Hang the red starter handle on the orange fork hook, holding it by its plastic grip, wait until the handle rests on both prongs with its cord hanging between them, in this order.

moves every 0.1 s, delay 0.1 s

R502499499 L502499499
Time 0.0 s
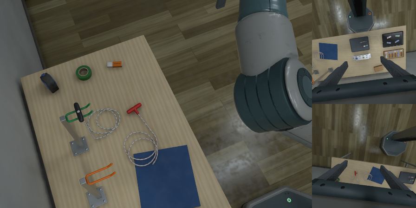C565 R547666391500600500540500408128e543605307 L541667209500600500539500408128e598614147

R499502499500501500500
R494506498500503500497
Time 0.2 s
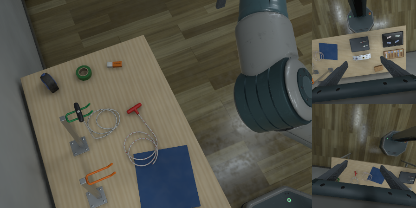C565 R547666391500600500539500408128e543605307 L541667209500600500539500408128e598614147

R484515496500508500500
R473526494500513500497
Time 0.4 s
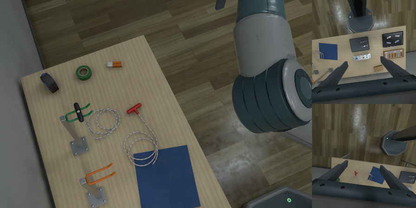C565 R546667391500600500538500407125e543606307 L541667209500600500539500408128e598614147

R462537492500518500500
R455545491500522500497 L501500500
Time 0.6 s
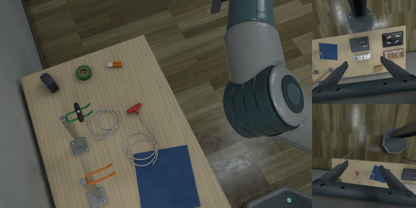C565 R541672390500600500531500405122e540609306 L541666208500600500539500408128e598614147

R451550490500524501500e469547490
R449551490500525501500e471548490
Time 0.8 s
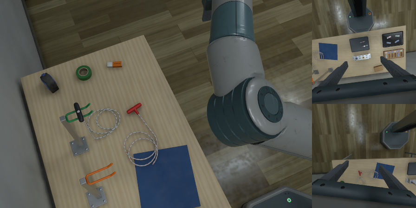C565 R535677389501600500522500403119e534616305 L541667208500600500539500408128e598615147

R448551489500525501500e474548490
R448551489500525501495
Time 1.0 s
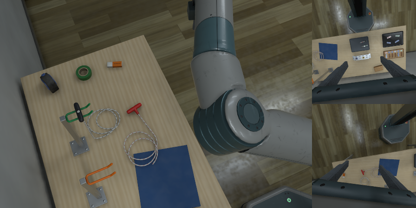C565 R525688388501600500505500400119e530623304 L541667209500600500539500408128e598615147

R447552489500524501500
R447552489500524501497
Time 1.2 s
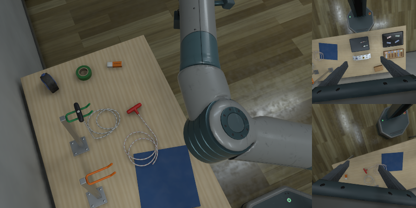C565 R516696386501600500491500400114e526631302 L541667209500600500539500408128e598614147

R447552489500525501500
R447552489500525501497
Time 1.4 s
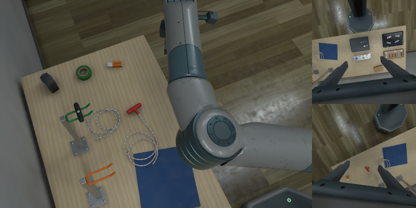C565 R508704385501600500478500402111e522639302 L541667209500600500539500408128e598615147

R448553489500525501500
R449554490500525501497
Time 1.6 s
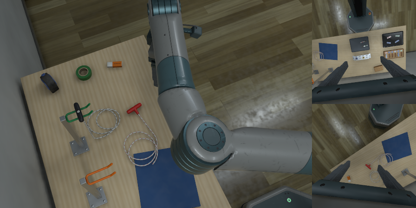C565 R499713383501600500465500406108e520647301 L541667209500600500539500408128e598614147

R452556490500525502500
R454558491500524502497
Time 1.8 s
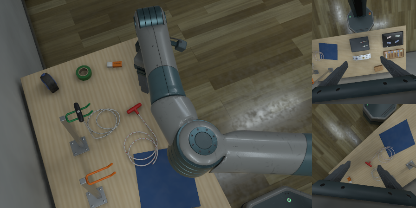C565 R493719382501600500455500411105e518654301 L541667209500600500539500408128e598614147

R458561492501524502500
R463563492500523501497
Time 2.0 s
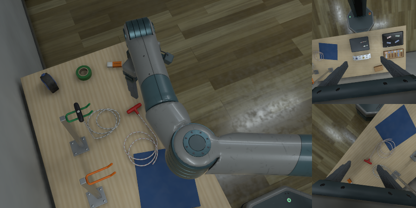C565 R484731381501600500441500420102e516661302 L541667209500600500539500408128e598614147

R471564494500522501500
R480562495500519501500
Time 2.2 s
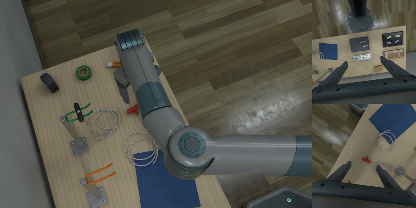C565 R477742379501600500431501428099e515668303 L541667209500600500539500408128e598614147

R488553497501515502500
R494540498501510502500
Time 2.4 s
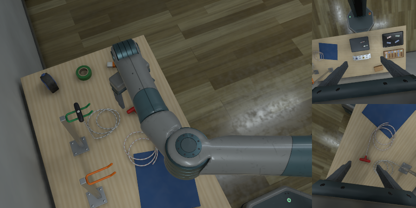C565 R474752379501600500423501436099e515675305 L541667209500600500539500408128e598614147

R498524499500506501500
R500512499500503501500
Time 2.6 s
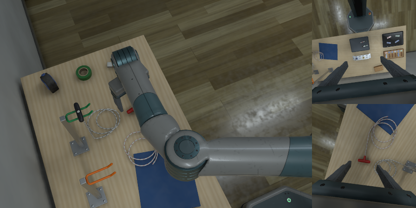C565 R473759379500600500420500440099e515679305 L541667209500600500539500408128e598614147

hold
hold
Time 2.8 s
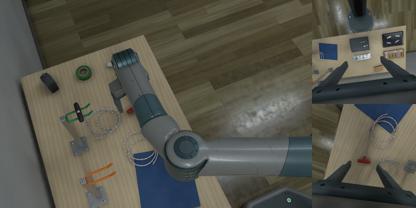C565 R473760379500600500419500441099e515681305 L541667209500600500539500408128e598614147

hold
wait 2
R502498500
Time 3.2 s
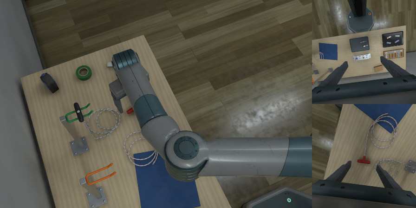C565 R473761379500600500419500442099e515681305 L541667209500600500539500408128e598614147

R503497500
R503496499
hold
